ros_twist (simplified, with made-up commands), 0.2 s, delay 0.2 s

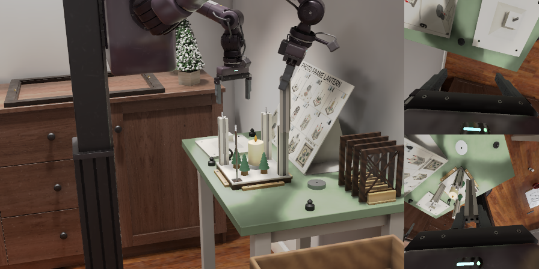R 412 -164 307, -29 16 -94, -47 -88 0, 25. L 412 375 136, 0 0 -100, -97 -23 0, 110. Base. Camera -124 -1646 682, 19 93 -31, 98 -21 -4

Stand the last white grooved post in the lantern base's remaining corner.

right_twist: {linear: {x: -0.186, y: 0.068, z: 0.072}, angular: {x: -0.02, y: 0.03, z: 0.73}}
right_gripper: {position: 0.000}
left_twist: {linear: {x: 0.000, y: 0.000, z: 0.000}, angular: {x: 0.00, y: 0.00, z: 0.00}}
left_gripper: {position: 0.110}
cmd_vel: {linear: {x: 0.000, y: 0.000}, angular: {z: 0.00}}
